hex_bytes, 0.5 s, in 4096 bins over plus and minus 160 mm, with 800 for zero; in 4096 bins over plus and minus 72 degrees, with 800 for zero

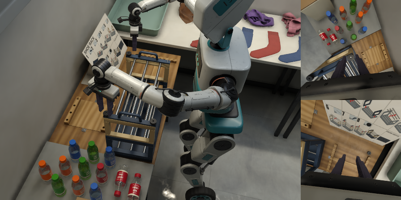R -44 1243 1541, 1 100 -1, 0 1 100, 42. L -152 1096 900, 0 100 0, -86 0 51, 38. Base. Camera 2174, 3 75 66, 100 -4 0

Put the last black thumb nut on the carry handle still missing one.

777C63C1D7FC800703AB17C57485E38078065BEB43800800800
